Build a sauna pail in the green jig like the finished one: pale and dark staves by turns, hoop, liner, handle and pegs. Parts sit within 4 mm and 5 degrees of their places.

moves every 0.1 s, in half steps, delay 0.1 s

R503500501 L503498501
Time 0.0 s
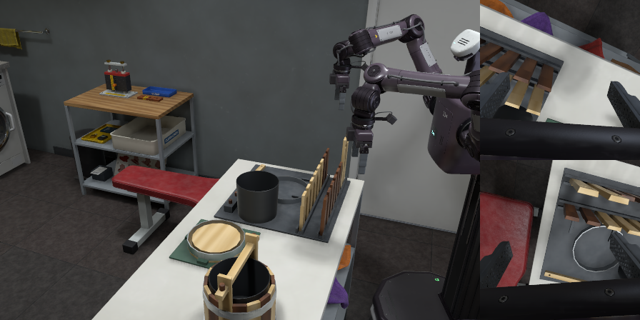C527 R598652673500600500494500400110e670583703 L592664564500600500493500400110e660592530

R503496501 L503496501
R503490501e494492496 L503490501e495490504
R504480501e495480497 L503478501e495480504
R504470501e496470499 L503468501e494470502
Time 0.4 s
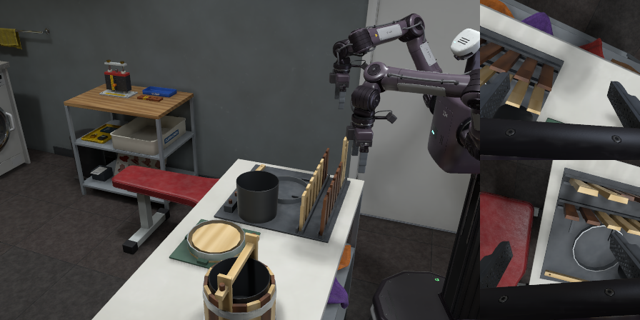C527 R598650673500600500494500400110e670582703 L592662564500600500493500400110e660591530

R503460501e495464497 L504462501e495462504
R503452501e494460494 L504454501e496458506
R503448501e496458489 L503446501e497456509
R503452501e497458491 L502450499e496458508
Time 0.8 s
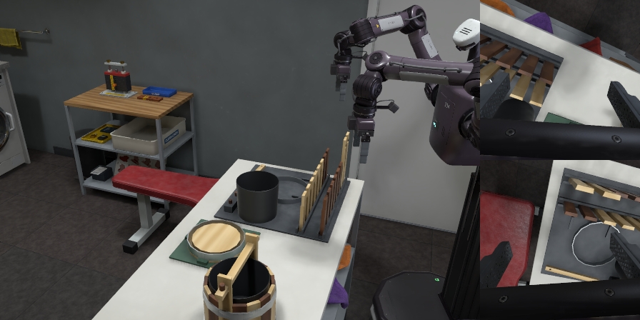C527 R598641673500600500494500400110e670574703 L592653564500600500493500400110e660583530

R503458501e494460496 L502458499e495460504
R503460501e493462498 L503460501e492460503
R503460501e495460497 L503460501e495460504
R503458501e496460495 L503458501e495460504
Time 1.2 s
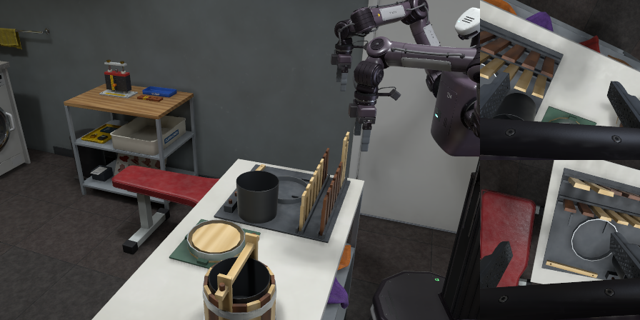C527 R598631673500600500494500400110e670565702 L592643564500600500493500400110e660573531

R504456501e496460495 L504456501e496460506
R504458501e494462496 L504458501e495460504
R503462501e493462498 L503460501e495462504
R503460501e492462496 L503460501e493460504
